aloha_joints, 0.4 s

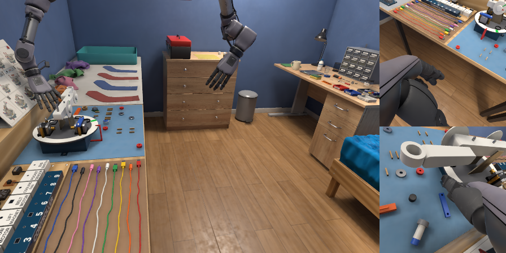R joints -52 60 73 130 -35 -104, 28 -577 103, -21 -5 -98, 77 61 -20, 28, tips 56 104 74, 30 140 101, 5 154 102, -20 144 98, -44 123 85. L joints -35 26 138 51 -86 0, 180 211 269, -53 -26 -81, -77 55 32, 96, tips 15 12 123, 26 -105 124, 5 -106 125, -16 -106 122, -40 -102 103. Torso joints 772. Base. Camera 1217 -128 568, -86 20 -46, 19 98 5
[-0.602, 0.448, 2.403, 0.895, -1.500, 0.000, 1.00, 0.015, 0.012, 0.123, 0.026, -0.105, 0.124, 0.005, -0.106, 0.125, -0.016, -0.106, 0.122, -0.040, -0.102, 0.103, -0.904, 1.040, 1.275, 2.267, -0.614, -1.817, 0.29, 0.056, 0.104, 0.074, 0.030, 0.140, 0.101, 0.005, 0.154, 0.102, -0.020, 0.144, 0.098, -0.044, 0.123, 0.085, 0.772, 0.000, 0.000, 0.000]

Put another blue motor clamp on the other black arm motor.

[-0.602, 0.448, 2.403, 0.895, -1.500, 0.000, 1.00, 0.015, 0.012, 0.123, 0.026, -0.105, 0.124, 0.005, -0.106, 0.125, -0.016, -0.106, 0.122, -0.040, -0.102, 0.103, -0.915, 0.985, 1.217, 2.306, -0.617, -1.905, 0.29, 0.056, 0.104, 0.074, 0.031, 0.143, 0.097, 0.005, 0.154, 0.102, -0.020, 0.144, 0.099, -0.044, 0.124, 0.084, 0.772, 0.000, 0.000, 0.000]
